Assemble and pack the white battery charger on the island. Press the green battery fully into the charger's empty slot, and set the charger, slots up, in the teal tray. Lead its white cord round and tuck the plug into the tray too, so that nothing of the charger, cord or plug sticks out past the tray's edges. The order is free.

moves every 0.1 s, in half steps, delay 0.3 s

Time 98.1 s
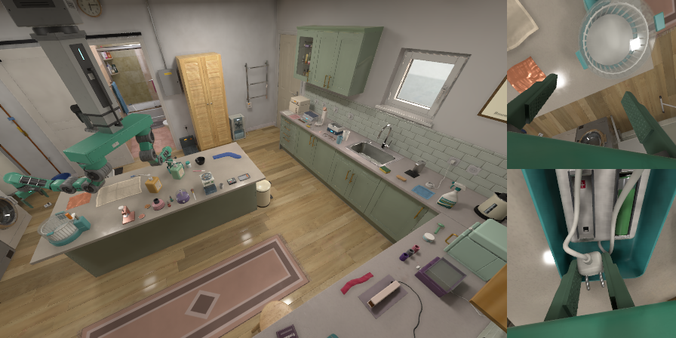C539 R238859691489598487573500432031e260767610 L070776495500600500475500403104e162733495

hold
hold
hold
hold
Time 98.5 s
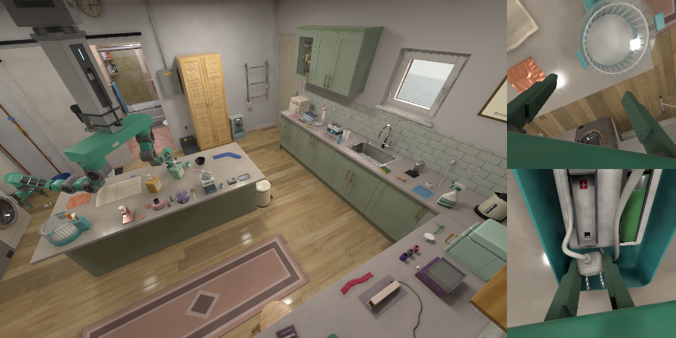C539 R238861691489598487573500432031e260768611 L070776495500600500475500403104e162733495

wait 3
R502490499
R503476500
R502456503
R504442505
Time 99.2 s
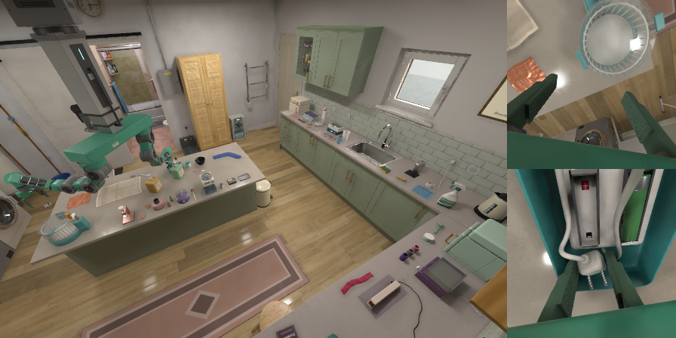C539 R238861691489598487573500432041e260768611 L070776495500600500475500403104e162733495

R505436506502500499500
R506434505503498498500
R510426507508492494500
R518420511512484489489
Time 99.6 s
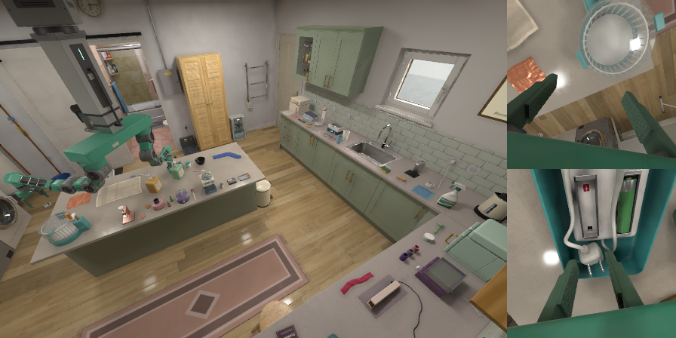C539 R238852692488599487573500432041e260766608 L070776495500600500475500403104e162733495

R534424515515478486500
R549436518516476485500
R565448524518474487500
R569462526516474488500
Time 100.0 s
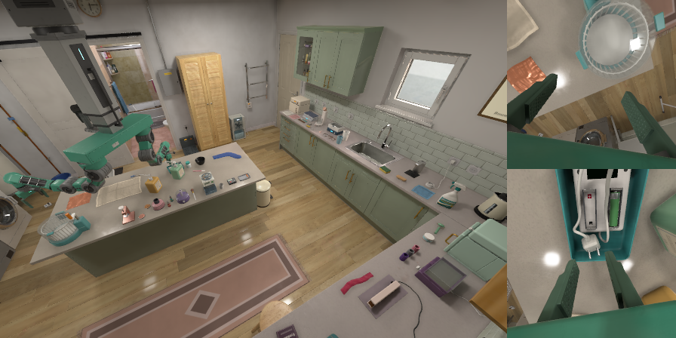C539 R241837693494600493578501437041e261762604 L070776495500600500475500403104e162733495

R558474521513478490500
R540484513508486494500
R518492507505492496500
R507498502
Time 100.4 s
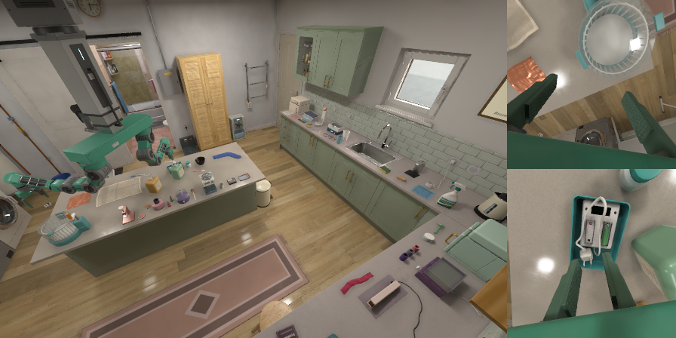C539 R252828698501600504587501450030e261761601 L070776495500600500475500403104e162733495

hold
hold
R502508503502510496492
R508516507504520492500
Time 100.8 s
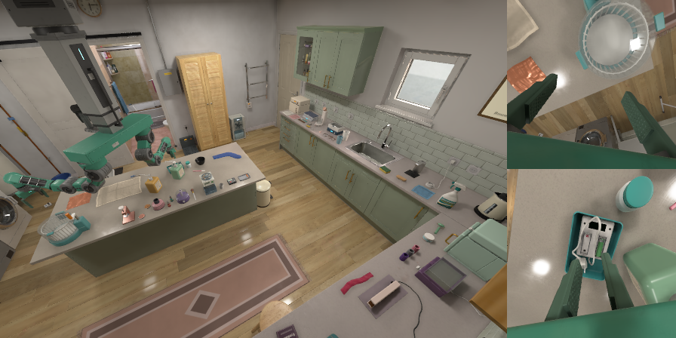C539 R257826700504600508590500456030e261760600 L070776495500600500475500403104e162733495

R516532511509534486500
R523542510513546480500
R526548511515554476500
R526546511516554475500
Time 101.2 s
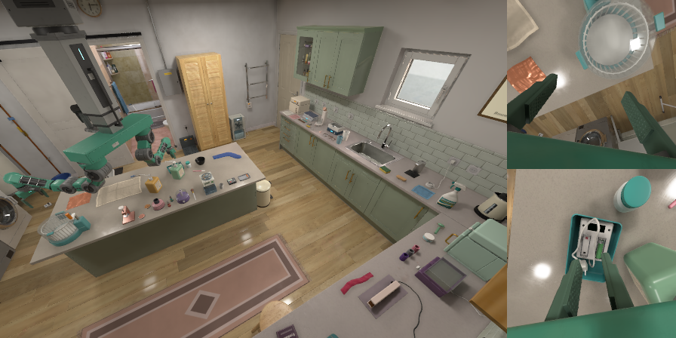C539 R257827700507599509587499451030e261761600 L070776495500600500475500403104e162733495

R520536510513542480500
R513524508509528486500
R508510504505516494500
R503504500
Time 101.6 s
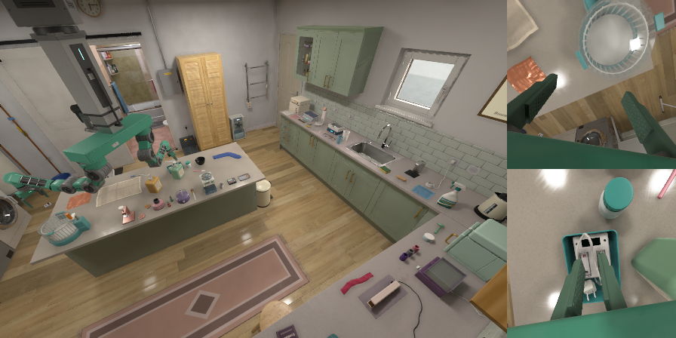C539 R262836703524596513565494425022e261765601 L070776495500600500475500403104e162733495

hold
hold
hold
R501506502
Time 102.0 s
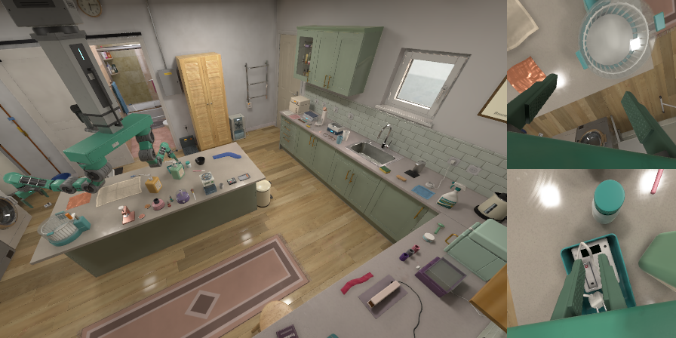C539 R264839704532594513554494416022e261766603 L070776495500600500475500403104e162733495

R504512502
R507522502
R508526501
R508524501
R508516504500500500478
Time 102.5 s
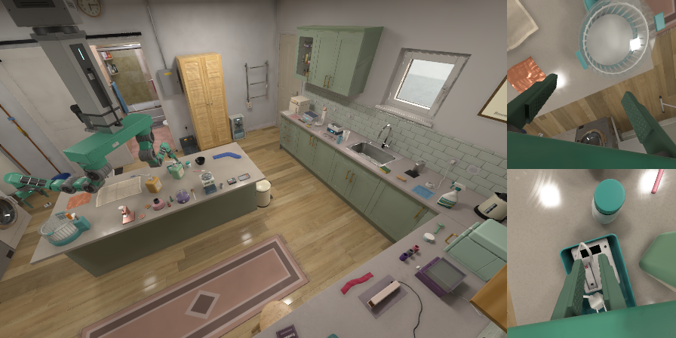C539 R264840704532594513554494416022e261766603 L070776495500600500475500403104e162733495

R504510502
R503508500
hold
hold
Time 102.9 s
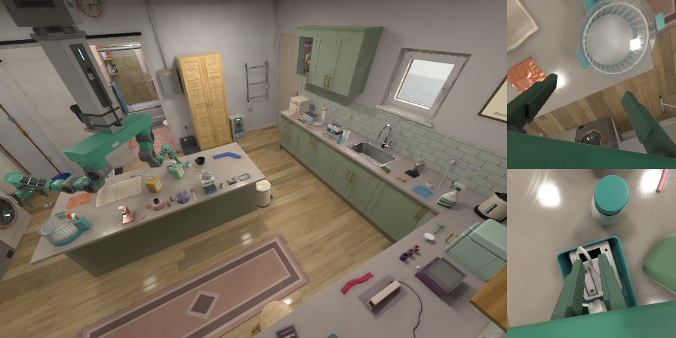C539 R266844704532594513554494416022e261767604 L070776495500600500475500403104e162733495

hold
hold
hold
R499502498496488498500
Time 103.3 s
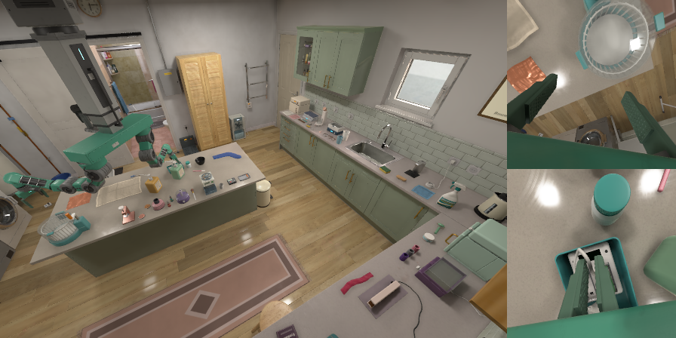C539 R266846704532594513554493416007e261767604 L070776495500600500475500403104e162733495

R496506498493474498500
R495512496489458496500
R494516495485448494500
R492518493484442492500
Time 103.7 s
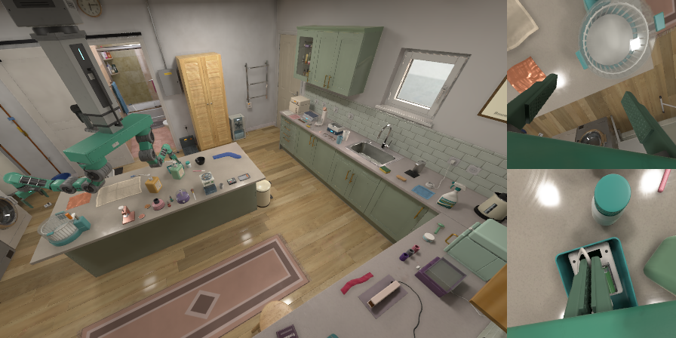C539 R266845704532594513556493417004e261767604 L070776495500600500475500403104e162733495

R492518493485442494500
R494518495485442494500
R492518496482440493500
R489516498481442494500
